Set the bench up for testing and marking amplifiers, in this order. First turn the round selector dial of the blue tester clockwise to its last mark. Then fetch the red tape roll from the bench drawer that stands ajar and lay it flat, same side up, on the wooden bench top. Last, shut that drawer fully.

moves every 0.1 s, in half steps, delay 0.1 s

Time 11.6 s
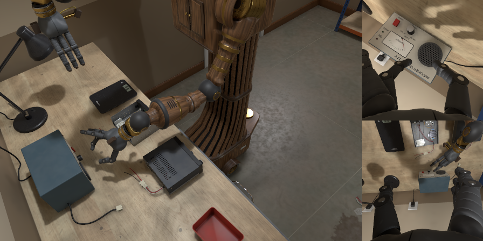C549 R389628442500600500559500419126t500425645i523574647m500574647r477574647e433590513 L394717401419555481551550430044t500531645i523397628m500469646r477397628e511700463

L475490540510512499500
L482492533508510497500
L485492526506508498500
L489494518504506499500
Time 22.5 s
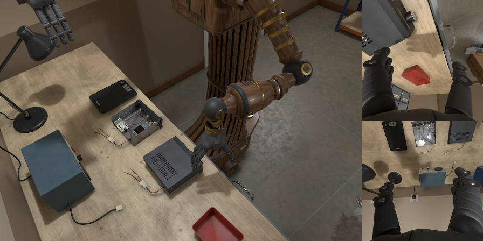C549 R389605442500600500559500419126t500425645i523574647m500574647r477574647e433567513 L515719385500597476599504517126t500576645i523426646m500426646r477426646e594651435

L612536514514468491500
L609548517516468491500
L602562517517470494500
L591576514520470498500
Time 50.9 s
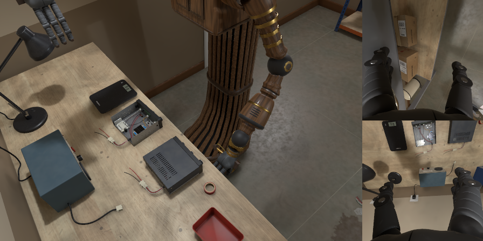C549 R389605442500600500559500419126t500425645i523574647m500574647r477574647e433567513 L520784408460587470570550551126t500575645i523425646m500425646r477425646e588676474

L551478538
L539484529r500501500
L528490520
L512494511
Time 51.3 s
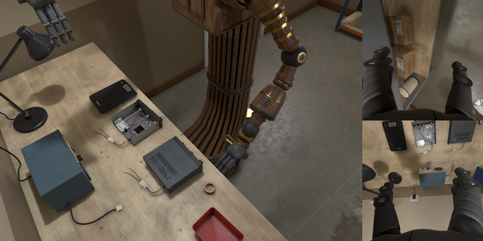C549 R389605442500600500559500419126t500425645i523574647m500574647r477574647e433567513 L530780415460587470570550551126t500576645i523426647m500426646r477426647e598671477

hold
hold
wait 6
L503498501
hold
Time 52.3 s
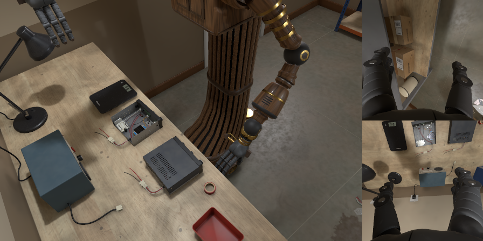C549 R389605442500600500559500419126t500425645i523574647m500574647r477574647e433567513 L531780416460587470570550551126t500576645i523426647m500426646r477426646e599670477

L500500500
hold
hold
hold
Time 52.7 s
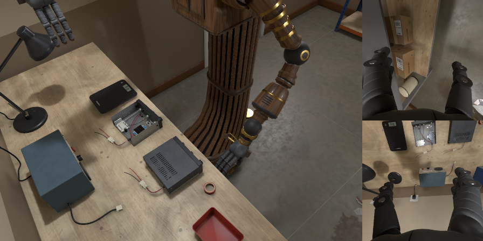C549 R389605442500600500559500419126t500425645i523574647m500574647r477574647e433567513 L531780416460587470570550551126t500576645i523426647m500426646r477426646e599670477

hold
hold
hold
hold
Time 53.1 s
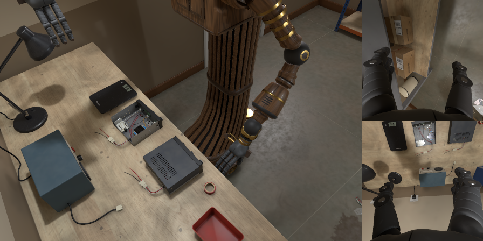C549 R389605442500600500559500419126t500425645i523574647m500574647r477574647e433567513 L531780416460587470570550551126t500576645i523426647m500426646r477426646e599670477

done
